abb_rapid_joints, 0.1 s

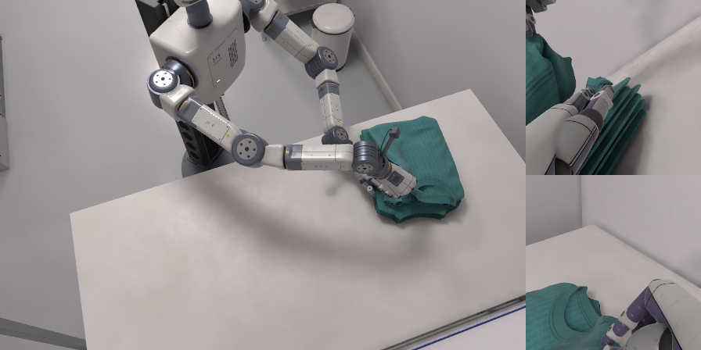R joints 83 7 -63 38 63 -54 47, 818 -31 191, 8 49 -87, 99 -16 0, 0, tips 16 37 126, 17 50 125, 6 45 63, -10 43 56, -22 41 51. L joints 56 11 -72 70 -3 -50 70, 731 -14 1, 46 -6 -89, -88 12 -47, 32, tips 55 -104 74, 27 -146 93, 4 -156 99, -18 -147 95, -40 -124 84. Torso joints 633. Base. Camera 810 -722 1333, -29 37 -89, 83 56 -4
T_ROB_R: MoveAbsJ [83.2,7.2,-63.0,38.1,62.5,-54.0,47.1], vmax, fine, tool0;
T_ROB_R: g_MoveTo 0.0;
T_ROB_R: Set_thumb [15.5,37.1,125.5];
T_ROB_R: Set_index [16.8,50.2,125.3];
T_ROB_R: Set_middle [6.3,44.7,63.1];
T_ROB_R: Set_ring [-9.8,43.3,55.6];
T_ROB_R: Set_little [-22.0,41.5,51.0];
T_ROB_L: MoveAbsJ [55.7,11.4,-71.6,70.1,-3.4,-50.1,70.4], vmax, fine, tool0;
T_ROB_L: g_MoveTo 32.1;
T_ROB_L: Set_thumb [55.3,-103.7,74.2];
T_ROB_L: Set_index [26.6,-145.9,93.4];
T_ROB_L: Set_middle [4.3,-155.8,99.1];
T_ROB_L: Set_ring [-17.7,-146.7,95.1];
T_ROB_L: Set_little [-40.2,-124.0,83.6];
Set_torso [633.3];
Set_base [0.0,0.0,0.0];

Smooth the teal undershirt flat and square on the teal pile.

T_ROB_R: MoveAbsJ [83.4,6.6,-62.8,36.6,62.9,-53.7,46.1], vmax, fine, tool0;
T_ROB_R: g_MoveTo 0.1;
T_ROB_R: Set_thumb [17.3,59.3,117.4];
T_ROB_R: Set_index [20.9,30.3,116.0];
T_ROB_R: Set_middle [6.4,44.8,63.0];
T_ROB_R: Set_ring [-9.9,43.6,55.4];
T_ROB_R: Set_little [-21.4,40.8,51.4];
T_ROB_L: MoveAbsJ [55.7,10.8,-71.9,68.3,-1.5,-49.4,69.5], vmax, fine, tool0;
T_ROB_L: g_MoveTo 17.3;
T_ROB_L: Set_thumb [54.9,-103.9,74.4];
T_ROB_L: Set_index [27.6,-140.7,99.6];
T_ROB_L: Set_middle [5.2,-151.7,104.2];
T_ROB_L: Set_ring [-17.6,-143.5,98.3];
T_ROB_L: Set_little [-39.7,-121.4,86.2];
